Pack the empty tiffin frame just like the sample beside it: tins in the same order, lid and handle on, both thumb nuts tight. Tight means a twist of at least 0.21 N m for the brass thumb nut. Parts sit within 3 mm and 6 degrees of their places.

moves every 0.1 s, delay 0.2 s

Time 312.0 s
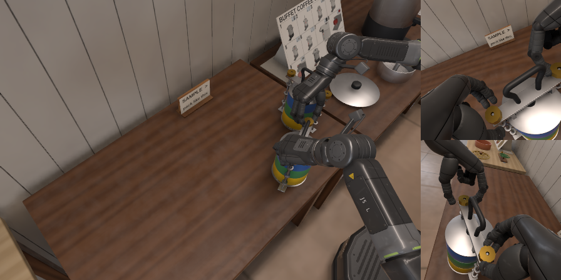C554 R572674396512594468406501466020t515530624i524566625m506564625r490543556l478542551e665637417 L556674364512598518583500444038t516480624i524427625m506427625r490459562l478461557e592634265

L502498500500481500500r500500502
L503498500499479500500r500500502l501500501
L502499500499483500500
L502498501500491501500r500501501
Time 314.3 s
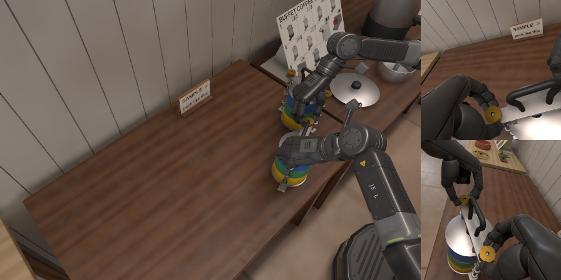C554 R572674396512594468406501466020t515530624i524566625m506564625r490543556l478542551e665637417 L556674364505598520596501472020t515470624i524436625m506435625r490460562l479460556e591633269

Li498516494r500500497l500500498
hold
L501499500500502499500r500499497l500500498
L501499500500504499500
L501499500500507500500
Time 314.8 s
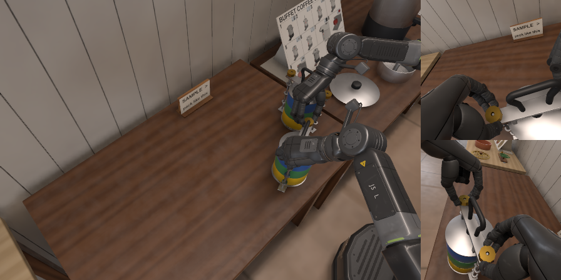C554 R572674396512594468406501466020t515530624i524566625m506564625r490543556l478542551e665637417 L556674364505598520596501471020t515470624i524436625m506435625r490460559l479460553e591633268

L501499501500509500500t503472489i498513496m500513495r499499499l500499499
L501499501500510500500t502476492i498511497m500511496
L502499501500511499500t501476491i498511496r499499499
L502498502500511500500t500472489i498513495m499511495r500498499l500499499
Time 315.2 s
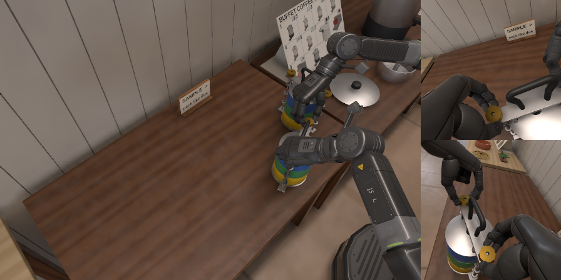C554 R572674396512594468406501466020t515530624i524566625m506564625r490543556l478542551e665637417 L556674364508598519592500462020t517471624i524435625m506436625r490459557l479459552e591634267

L502498502500511500500t500469487i498515495m499513495e500498499
L503498502500511500500t499466485i498517494m500514494
L503498501500511500500
L503498502500511500500
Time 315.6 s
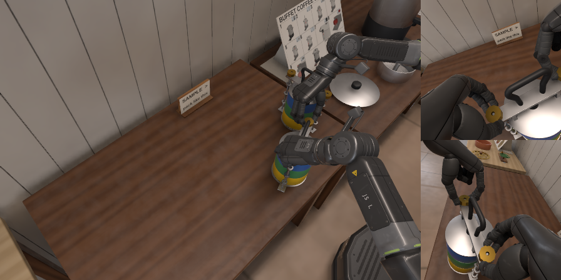C554 R572674396512594468406501466020t515529624i524566625m506564625r490543556l478542551e665637417 L556674364511598518585500448019t519470624i523435625m505437624r490457556l478458551e591634266

L503498502500511499500t497467485
L503498502500510499500
L503498502500508500500
Lt495467485
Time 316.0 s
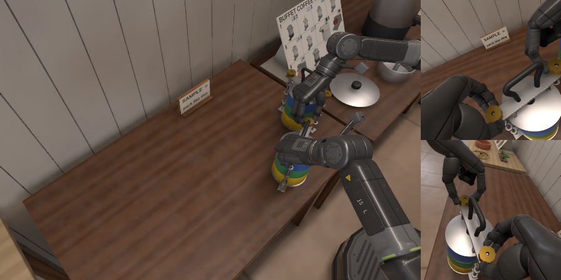C554 R572674396512594468406501466020t515529624i524566625m506564625r490543556l478542551e665637418 L556674364513598516577500436019t520470624i523435625m506437624r490457556l478458551e592635265

hold
hold
Lt496481493i499509497m500508497
Lt500498500i500501500m500501500
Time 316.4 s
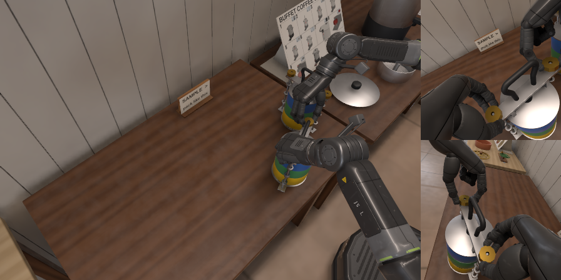C554 R572674396512594468406501466020t515529624i524566625m506564625r490543556l478542551e665637418 L556674364514598515574500433019t520470624i523435625m506437624r490457556l478458551e592635265

Lt500501500i500499500m500499500
Lt500501500i500498500m500499500
Lt500501500i500498500m500498500
Lt500502500i500497500m500498500
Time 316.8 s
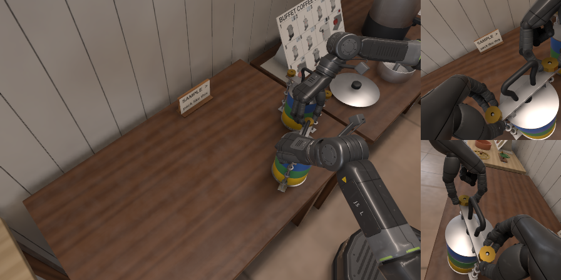C554 R572674396512594468406501466020t515529624i524566625m506564625r490543556l478542551e665637418 L556674364514598515574500432024t520473625i524433625m506434625r490457556l478458551e592635265

Lt499508500i500493500m500492500r500501502l500501501
Lt497507500i500495500m501491500r500502506l501502505
Rt502522492i498488496m500491496 Lt496505499m501495500r500501504l500502504
Lt497501500r500503504l501502504
Lt498500500r500502504l500501504
